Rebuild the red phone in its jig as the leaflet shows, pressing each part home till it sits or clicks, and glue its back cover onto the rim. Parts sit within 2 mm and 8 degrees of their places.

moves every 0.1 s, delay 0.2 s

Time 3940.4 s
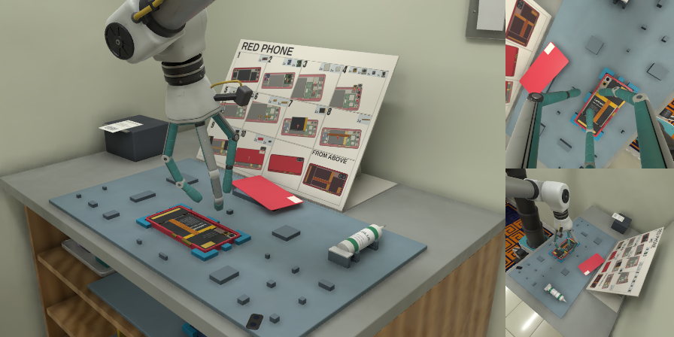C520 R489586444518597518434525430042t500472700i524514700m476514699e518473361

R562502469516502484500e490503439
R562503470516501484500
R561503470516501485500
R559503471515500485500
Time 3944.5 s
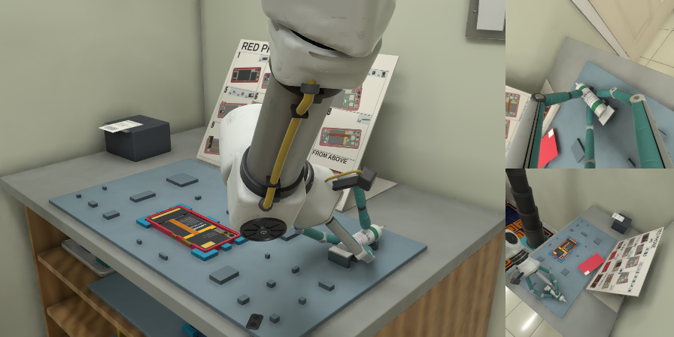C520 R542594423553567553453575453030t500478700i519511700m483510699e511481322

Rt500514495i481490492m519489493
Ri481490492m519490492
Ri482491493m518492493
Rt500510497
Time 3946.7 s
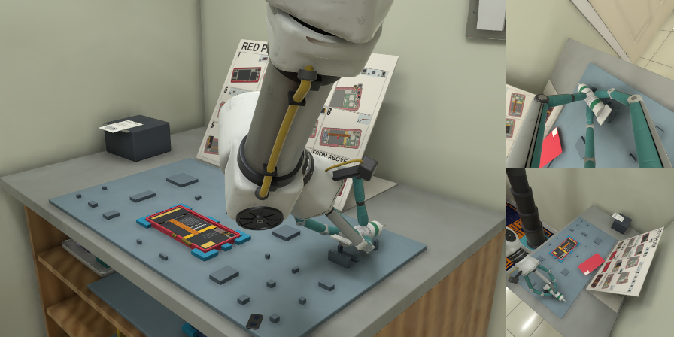C520 R542590423553567553453575453019t500486697i516508699m486509699e510479320

R498487500
R498487500i472489488m528490488
R499488500
hold
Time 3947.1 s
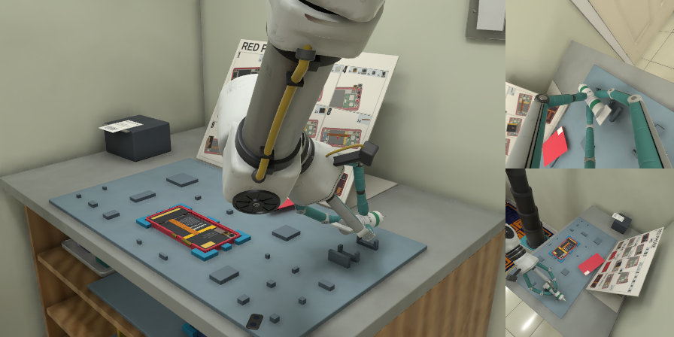C520 R542586423553567553453574453018t500487697i516508699m486508699e510476319

Ri472490489
hold
hold
R498492500
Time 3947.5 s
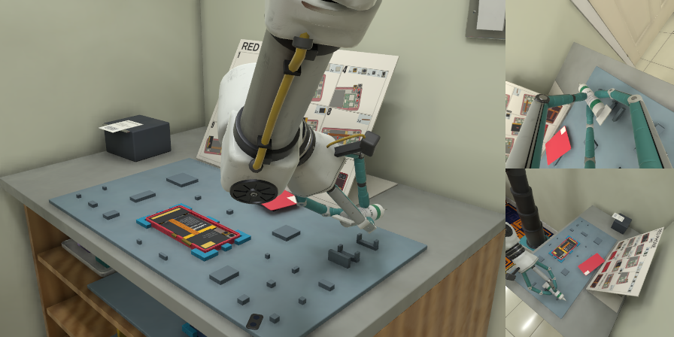C520 R542583423553567553453575453018t500488697i516508699m486508698e510474317

R498484500
R496475501498500502500t500510497i471491488m529491488
R493473502496500504500
R486478506491500509500
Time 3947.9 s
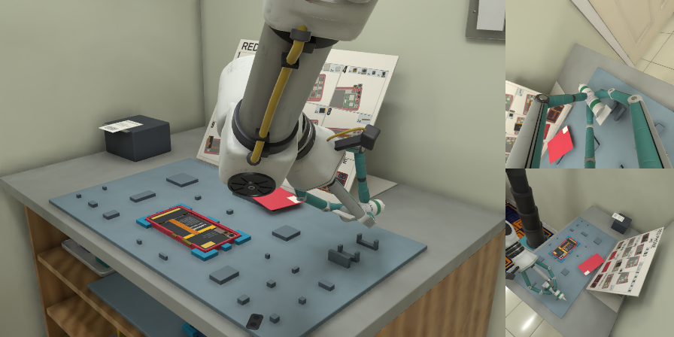C520 R542580423553567553453574453018t500488697i515509699m486508698e510473316

R480486509487501513500t500509497m528492489
R474493512483500516500
R472497512482500517500t500508498
R471498512481500518500m528491488
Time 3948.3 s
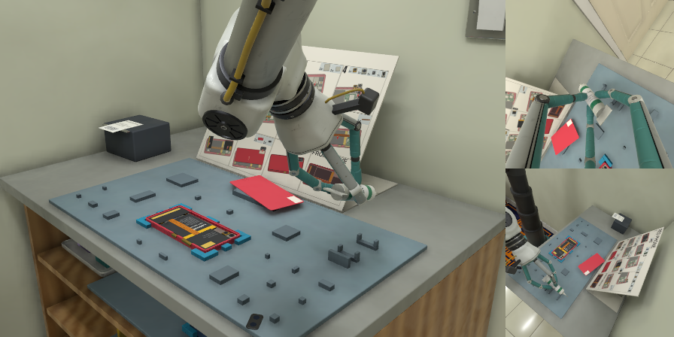C520 R538574424545577545445564446018t500488697i515509699m486509699e510469315

R471498512481500518500
R471498512481500519500e517485550
R471499512481500519500i470491488e516484554
R472499512480500519500t500508498e514485557
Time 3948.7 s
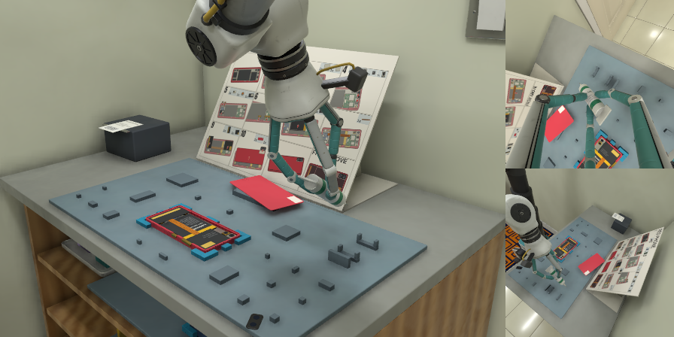C520 R528574427528592527435539435018t500488697i515509699m486509698e514466324

R472499512480501519500t500507498m529492489
R472499512480501519500
R472500512481501518500m529492488
R472500512481500518500
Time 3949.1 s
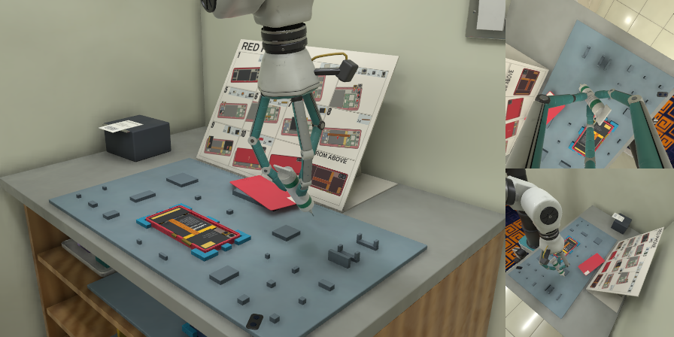C520 R518575430508600506430510430018t500488697i515509699m486509699e518462340

R472501512481500518500
R472501513481500518500
R473501512482500518500t500506498m529493488
R475501511484500516500
